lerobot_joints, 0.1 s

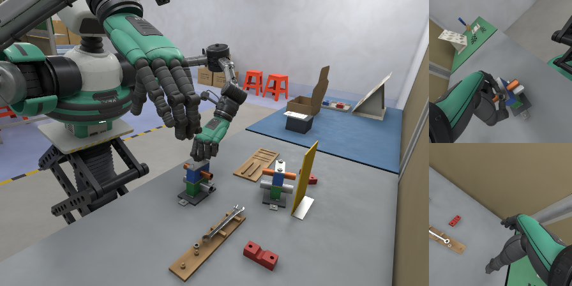R joints 113 43 -66 81 -110 92 -147, 631 -227 361, 0 0 -100, 100 0 0, 96, tips 15 -12 123, 21 106 124, 4 106 125, -13 107 122, -28 104 102. L joints 118 46 -112 101 130 -53 -55, 489 77 112, -1 1 -100, 7 100 1, 11, tips 18 -29 106, 17 -66 108, 7 -43 74, -10 -41 63, -21 -38 58. Torso joints 173. Base. Camera 889 -473 483, -51 76 -42, 81 58 6
{"right_j1.pos": 113.3, "right_j2.pos": 43.0, "right_j3.pos": -65.9, "right_j4.pos": 80.9, "right_j5.pos": -109.6, "right_j6.pos": 92.3, "right_j7.pos": -146.6, "right_grip.pos": 100, "right_thumb_x.pos": 15.0, "right_thumb_y.pos": -12.0, "right_thumb_z.pos": 123.1, "right_index_x.pos": 21.1, "right_index_y.pos": 105.7, "right_index_z.pos": 124.2, "right_middle_x.pos": 4.0, "right_middle_y.pos": 106.3, "right_middle_z.pos": 125.3, "right_ring_x.pos": -12.5, "right_ring_y.pos": 106.7, "right_ring_z.pos": 121.6, "right_little_x.pos": -28.1, "right_little_y.pos": 104.4, "right_little_z.pos": 102.2, "left_j1.pos": 118.5, "left_j2.pos": 45.9, "left_j3.pos": -112.3, "left_j4.pos": 100.6, "left_j5.pos": 129.6, "left_j6.pos": -53.2, "left_j7.pos": -55.4, "left_grip.pos": 12, "left_thumb_x.pos": 17.7, "left_thumb_y.pos": -28.5, "left_thumb_z.pos": 106.3, "left_index_x.pos": 17.3, "left_index_y.pos": -65.9, "left_index_z.pos": 108.1, "left_middle_x.pos": 6.5, "left_middle_y.pos": -43.3, "left_middle_z.pos": 73.5, "left_ring_x.pos": -10.1, "left_ring_y.pos": -41.3, "left_ring_z.pos": 63.5, "left_little_x.pos": -21.2, "left_little_y.pos": -38.4, "left_little_z.pos": 58.2, "t1.pos": 172.9, "forward.pos": 0.0, "left.pos": 0.0, "turn_left.pos": 0.0}

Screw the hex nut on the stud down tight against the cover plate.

{"right_j1.pos": 113.3, "right_j2.pos": 43.1, "right_j3.pos": -66.1, "right_j4.pos": 81.0, "right_j5.pos": -109.6, "right_j6.pos": 92.1, "right_j7.pos": -146.6, "right_grip.pos": 100, "right_thumb_x.pos": 14.9, "right_thumb_y.pos": -12.0, "right_thumb_z.pos": 123.1, "right_index_x.pos": 21.1, "right_index_y.pos": 105.6, "right_index_z.pos": 124.3, "right_middle_x.pos": 3.9, "right_middle_y.pos": 106.3, "right_middle_z.pos": 125.3, "right_ring_x.pos": -12.6, "right_ring_y.pos": 106.7, "right_ring_z.pos": 121.6, "right_little_x.pos": -28.2, "right_little_y.pos": 104.3, "right_little_z.pos": 102.2, "left_j1.pos": 128.8, "left_j2.pos": 48.7, "left_j3.pos": -123.5, "left_j4.pos": 111.5, "left_j5.pos": 116.8, "left_j6.pos": -37.1, "left_j7.pos": -24.1, "left_grip.pos": 12, "left_thumb_x.pos": 17.6, "left_thumb_y.pos": -28.0, "left_thumb_z.pos": 106.3, "left_index_x.pos": 17.5, "left_index_y.pos": -65.9, "left_index_z.pos": 108.2, "left_middle_x.pos": 6.5, "left_middle_y.pos": -43.4, "left_middle_z.pos": 74.4, "left_ring_x.pos": -10.1, "left_ring_y.pos": -41.5, "left_ring_z.pos": 64.1, "left_little_x.pos": -21.2, "left_little_y.pos": -39.4, "left_little_z.pos": 59.2, "t1.pos": 173.4, "forward.pos": 0.0, "left.pos": 0.1, "turn_left.pos": 0.0}
